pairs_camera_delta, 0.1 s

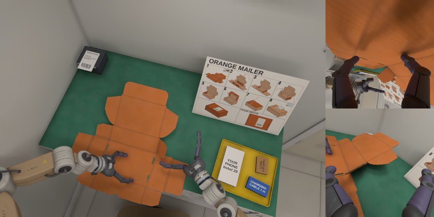R 67 159 1021, -54 -70 46, 78 -63 -5, 126, tips 0 -101 126, 0 102 129. L -153 259 1055, 62 26 74, -29 -80 52, 102, tips 0 59 146, 0 -59 146. Base. Camera 1896, 0 -41 -91

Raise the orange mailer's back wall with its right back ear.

R: position x=+30 y=+21 z=-7 rotation rx=+0.2 ry=-0.1 rz=+0.0 thumb thumb_x=+0 thumb_y=-1 thumb_z=+0 index index_x=+0 index_y=+0 index_z=+0 | L: position x=+0 y=+5 z=+6 rotation rx=-2.0 ry=+0.2 rz=+0.2 grip=+1 thumb thumb_x=+0 thumb_y=+1 thumb_z=+0 index index_x=+0 index_y=+0 index_z=+0 | base forward=+0 left=+0 turn_left=+0.0
